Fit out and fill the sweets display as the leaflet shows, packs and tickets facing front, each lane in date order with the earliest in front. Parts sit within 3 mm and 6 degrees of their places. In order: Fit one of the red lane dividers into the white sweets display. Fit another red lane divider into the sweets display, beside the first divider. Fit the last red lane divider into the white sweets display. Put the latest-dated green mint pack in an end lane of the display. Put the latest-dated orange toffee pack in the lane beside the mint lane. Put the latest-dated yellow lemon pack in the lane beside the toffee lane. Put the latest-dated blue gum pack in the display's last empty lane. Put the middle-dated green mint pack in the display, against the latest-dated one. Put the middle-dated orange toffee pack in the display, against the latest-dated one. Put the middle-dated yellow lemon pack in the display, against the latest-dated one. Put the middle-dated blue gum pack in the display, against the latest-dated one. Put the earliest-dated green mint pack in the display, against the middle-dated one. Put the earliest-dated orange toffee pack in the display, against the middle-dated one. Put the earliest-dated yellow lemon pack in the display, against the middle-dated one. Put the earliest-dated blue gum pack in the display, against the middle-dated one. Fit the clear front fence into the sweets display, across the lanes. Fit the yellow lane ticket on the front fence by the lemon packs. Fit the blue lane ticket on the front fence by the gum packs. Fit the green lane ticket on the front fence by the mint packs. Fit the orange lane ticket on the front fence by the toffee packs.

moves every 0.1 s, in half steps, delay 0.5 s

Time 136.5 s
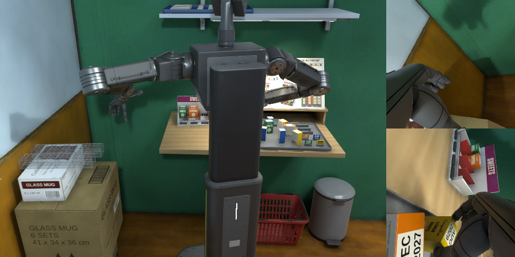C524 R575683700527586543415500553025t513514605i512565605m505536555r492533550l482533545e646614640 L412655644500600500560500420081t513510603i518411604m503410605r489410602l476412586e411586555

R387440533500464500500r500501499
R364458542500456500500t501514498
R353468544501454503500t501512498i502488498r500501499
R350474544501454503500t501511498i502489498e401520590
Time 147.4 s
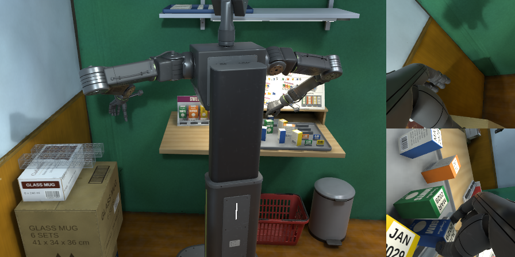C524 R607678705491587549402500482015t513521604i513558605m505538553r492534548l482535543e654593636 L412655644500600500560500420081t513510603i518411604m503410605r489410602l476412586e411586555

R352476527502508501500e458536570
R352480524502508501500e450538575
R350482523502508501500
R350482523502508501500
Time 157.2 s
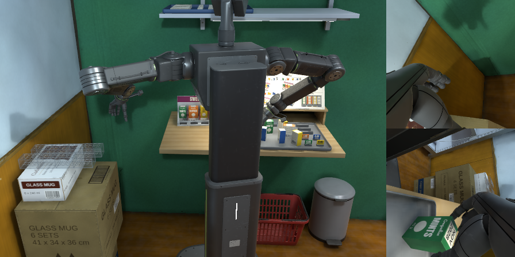C524 R575683657468587538424500435038t512504604i513574605m505537562r492534556l482533550e655594634 L412655644500600500560500420081t513510603i518411604m503410605r489410602l476412586e411586555

Rt500504500i500496500
Rt500504500
Rt500499500i500499500
Rt500504500i500494499r500500499
Rt501509499i501489498m500500498r500500497l500500498
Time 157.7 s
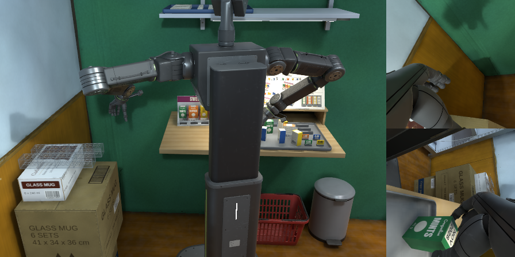C524 R575683657468587538424500435030t512510604i513566605m505537562r492534556l482533550e655594634 L412655644500600500560500420081t513510603i518411604m503410605r489410602l476412586e411586555

Rt501514498i501486497m500500497
Rl501500498
Rt501515498i502486498m500500497r500500498l501501498
Ri502486498r500500498
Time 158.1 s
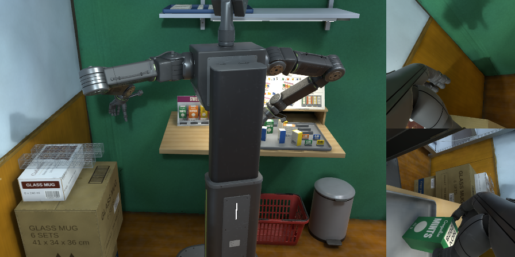C524 R575683657468587538424500435028t512511605i512565605m505537562r492534556l482533550e655594634 L412655644500600500560500420081t513510603i518411604m503410605r489410602l476412586e411586555

Rm500500497r500500498l500500498
Rr500500498l500500498
hold
Rm500500498r500500498l500500498
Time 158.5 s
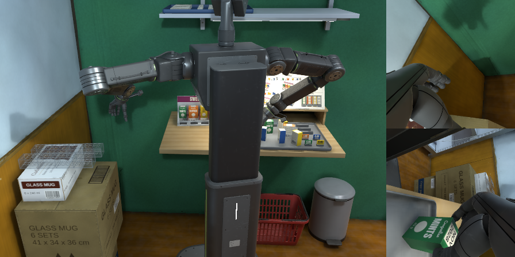C524 R575683657468587538424500435026t513512604i512563605m505537559r492534553l482533548e655594634 L412655644500600500560500420081t513510603i518411604m503410605r489410602l476412586e411586555

hold
R501496498
R500482500t501514498m500501498r500501498l500501499
R497462505
R487438520
R472426539499502502500
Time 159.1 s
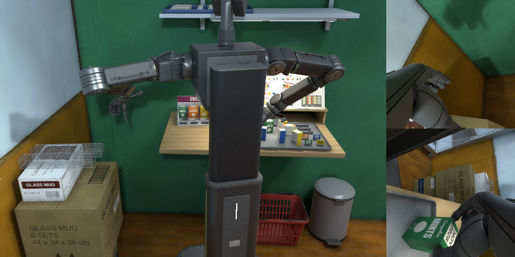C524 R575683657468587538424500435026t513512604i513563605m505537555r492534549l482534544e655594634 L412655644500600500560500420081t513510603i518411604m503410605r489410602l476412586e411586555

R451432570500512500500t500513498i501487497r499501499l500501500
R432450599500522500500
R417468620500528500500e461548573
R412478629502530501500t501515498r500501500
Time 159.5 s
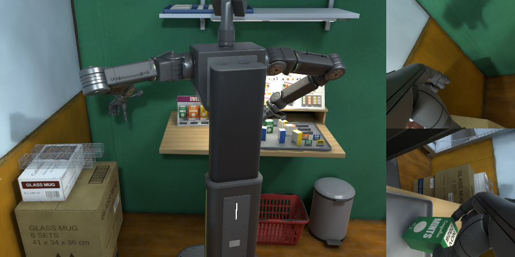C524 R574678658468587538424500435026t513512604i513563605m505538553r492535547l482534543e655592633 L412655644500600500560500420081t513510603i518411604m503410605r489410602l476412586e411586555

R405482629502528501500
R397484621502528501500
R387486612502528501500
R378486604502530501500
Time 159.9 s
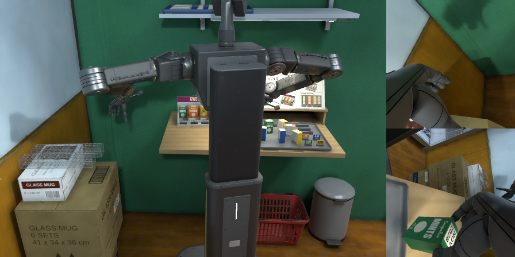C524 R565669672472587540418500442027t512512604i512563605m505538553r491536547l482535543e652595640 L412655644500600500560500420081t513510603i518411604m503410605r489410602l476412586e411586555

R370486591502530501500
R360486580502530501500
R351486564502530501500
R346488551503528499500
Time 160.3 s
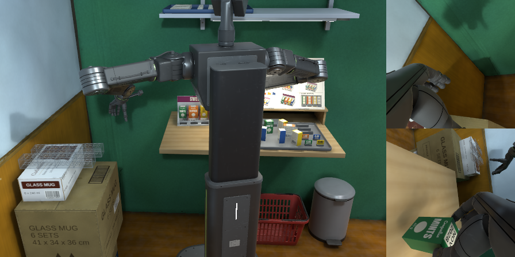C524 R549667693478587544410500456026t512512604i512563605m505538553r492536547l482535543e641605655 L412655644500600500560500420081t513510603i518411604m503410605r489410602l476412586e411586555

R344490540503528499500
R342490532504528501500
R342494532503530502500
R350500534503528502500
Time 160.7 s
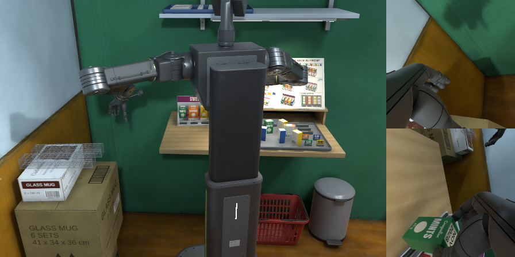C524 R530665706485587546405500469026t512512604i512563605m505538553r492536547l482535543e628611665 L412655644500600500560500420081t513510603i518411604m503410605r489410602l476412586e411586555

R382516544502522501500
R421530550
R460528538
R484518521
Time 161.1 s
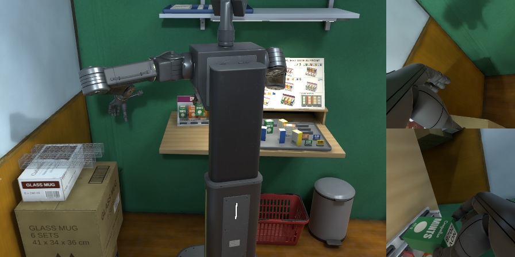C524 R502664715494587549401500486026t512512604i512563605m505538553r492536547l482535543e597620675 L412655644500600500560500420081t513510603i518411604m503410605r489410602l476412586e411586555

hold
hold
hold
hold
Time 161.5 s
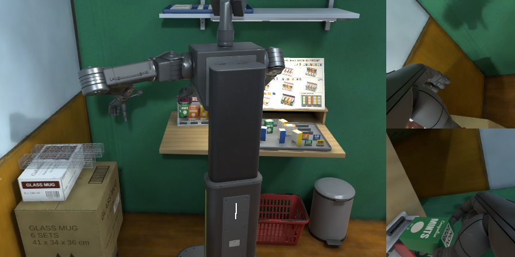C524 R486667723498587549400500496026t513512604i512563605m505538553r492536547l482535543e578621676 L412656644500600500560500420081t513510603i518411604m503410605r489410602l476412586e411586555

R501506520
R501512542502500501500
R501522560
R500532565
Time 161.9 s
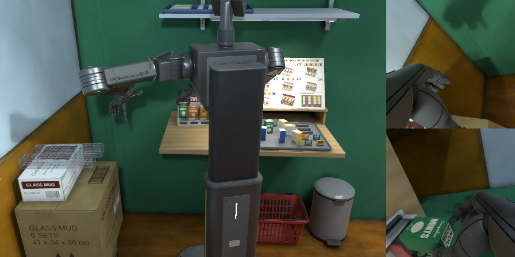C524 R485668724498587550400500496026t513512604i512563605m505538553r492536547l482535543e577621675 L412655644500600500560500420081t513510603i518411604m503410605r489410602l476412586e411586555

R499544555
R499552540
R501548524
R504538512
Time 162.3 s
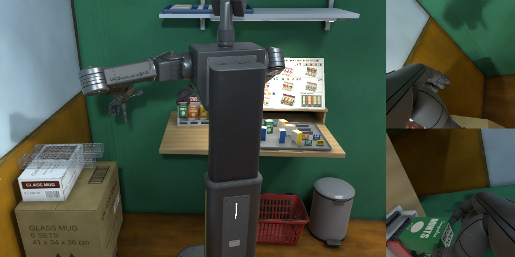C524 R485670729498587550400500496026t513512604i512563605m505538553r492536547l482535543e574620676 L412655644500600500560500420081t513510603i518411604m503410605r489410602l476412586e411586555

R505522503
hold
hold
hold
